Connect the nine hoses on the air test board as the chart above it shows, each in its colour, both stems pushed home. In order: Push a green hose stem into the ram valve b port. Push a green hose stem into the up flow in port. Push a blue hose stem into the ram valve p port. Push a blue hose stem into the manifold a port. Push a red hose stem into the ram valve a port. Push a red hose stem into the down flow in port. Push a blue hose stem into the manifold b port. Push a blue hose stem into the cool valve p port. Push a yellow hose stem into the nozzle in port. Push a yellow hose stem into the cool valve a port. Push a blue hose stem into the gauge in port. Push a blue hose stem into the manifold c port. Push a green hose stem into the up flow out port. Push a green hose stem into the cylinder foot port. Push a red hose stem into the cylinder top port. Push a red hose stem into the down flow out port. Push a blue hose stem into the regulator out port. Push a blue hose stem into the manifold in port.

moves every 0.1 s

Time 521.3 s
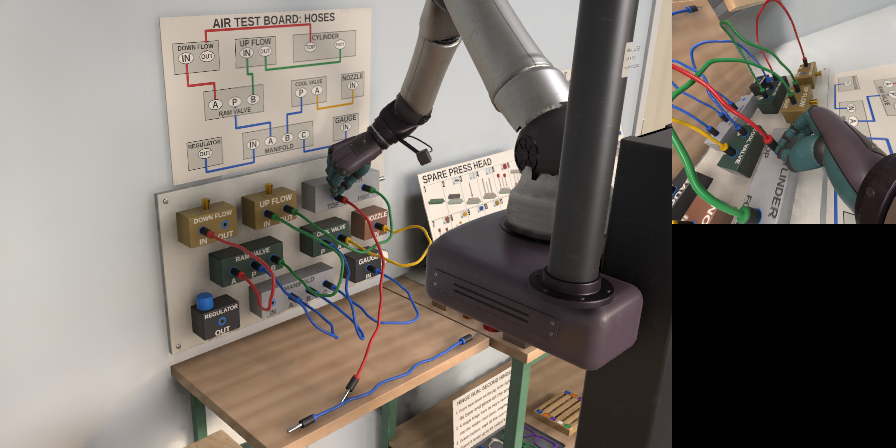C520 R502608600465584542423500436000t514545621i517553623m506545563r490543556l478542551e550501537

Rt503525487i505475486
Rt505521489i505477488
Rt501484503i498511502m500499508r500498507l501498506
R501504502
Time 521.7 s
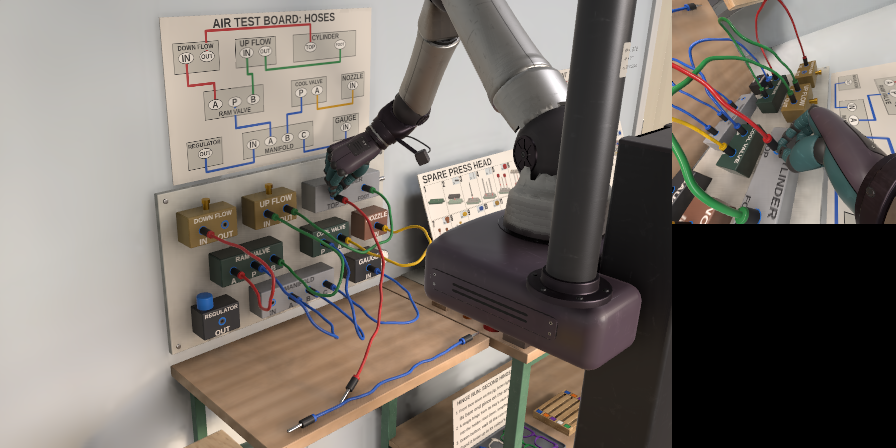C520 R501608600465584542423500437000t514545621i517554623m507544564r490542557l478542552e549502537

R501502500r500498506
R502499496502500501500t501483505
R503498493504499503500t501488503i499504501m500500502r500500502l500500502
R505497490507499506500t500497501i499504501m500500502r500500502
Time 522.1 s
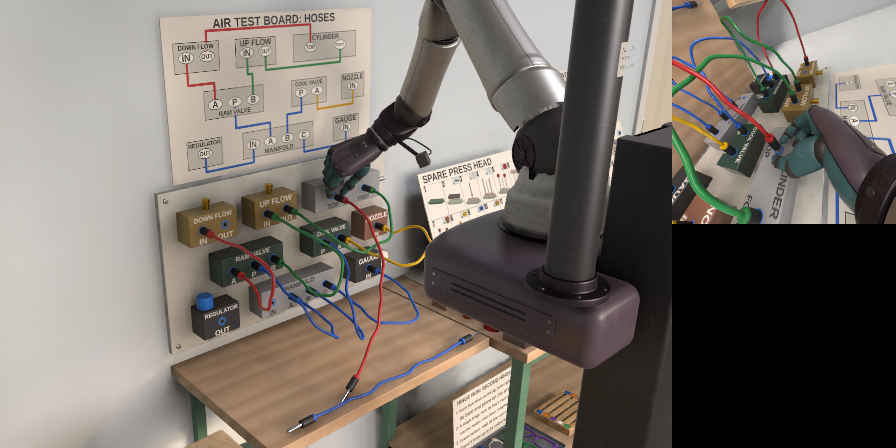C520 R502608600464582544423500436013t515526625i515564625m507544572r490541564l479540558e550501537

R509499488509498508500t500501500m500500502r500500502
R511501488510498509500t500503499i500499500m500500502r500500502l500499501
R510502488511497509500i500499500
R508504490509498507500t500501500r500500501
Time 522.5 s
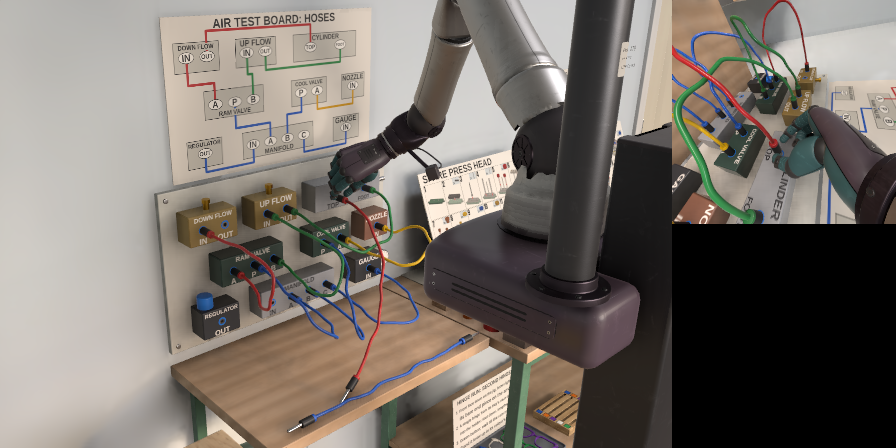C520 R504608597457575550424500435010t515529624i515565625m507544574r490541566l478539559e555499537

R506505492507498506500
R504506495
R503506497
hold
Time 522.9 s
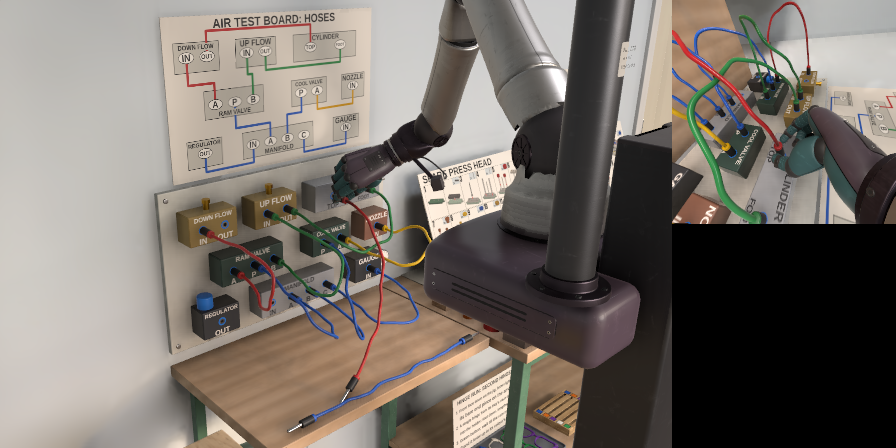C520 R505610595452569554425500434010t515529625i515565626m507544574r490541566l478539559e558500538

hold
hold
R500500499
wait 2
Rt500506500i501494500
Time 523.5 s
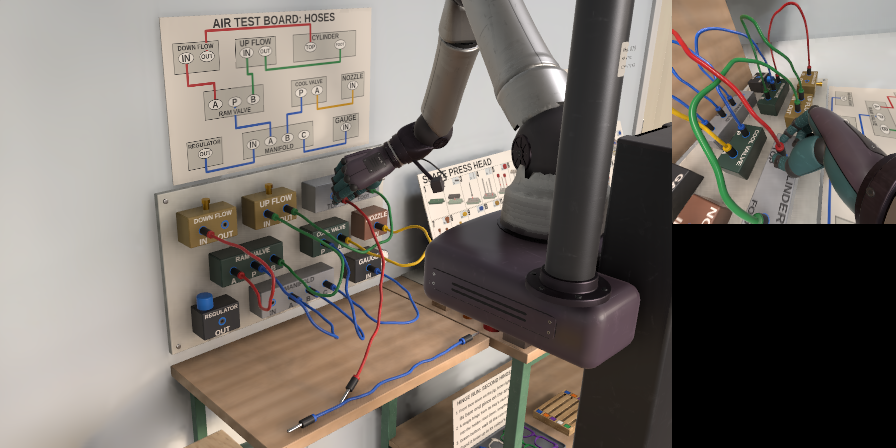C520 R505611595452569554425500434010t515529625i515565626m507544574r490541566l478539559e558500538

hold
Ri501494500
Rt500500499i501494500
Rt501509497i501492497
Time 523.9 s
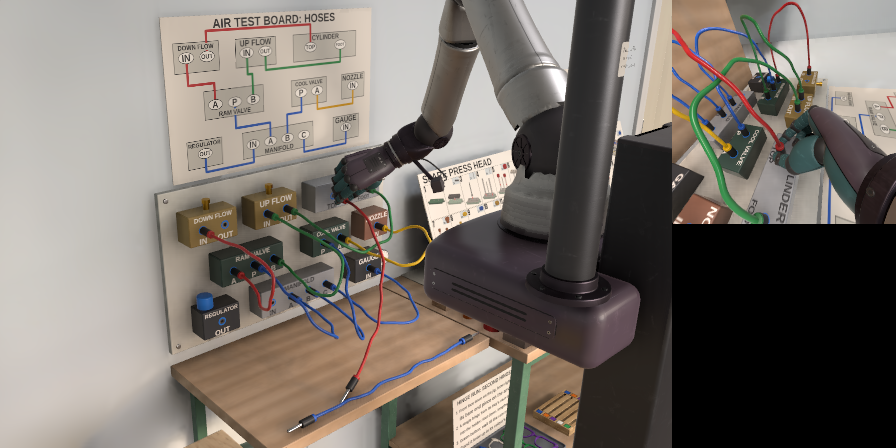C520 R505611595452569554425500434005t515532625i516559626m507544574r490541566l478539559e558500538

Rt502524491i503479491m500500498r500500497l501500498
Rt504537483i506468482m500500497
Rt505539480i508466480r500500497l501501497
Ri508465480m500500497r500500497
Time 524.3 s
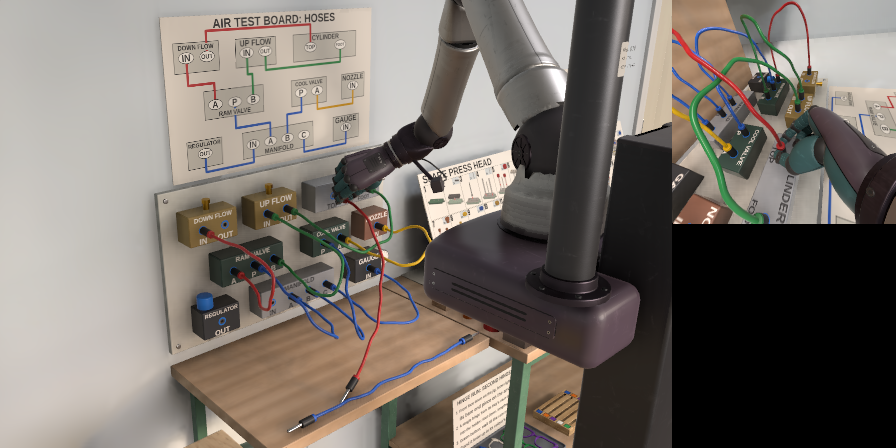C520 R505611595452569554425500434001t515535624i516557625m507544571r490540563l479540557e558500538

Rt505535483i507468482m500500497r500500497l501500498
Rt503527489i505474488m500500497r500500497l500500498
Rt502519493i503482492m500500497r500500497l500500498
R500499500t502518494i503483493m500500497l500500498
R499499501m500500497r500501497l500501498
R498498504m500500497l500501498
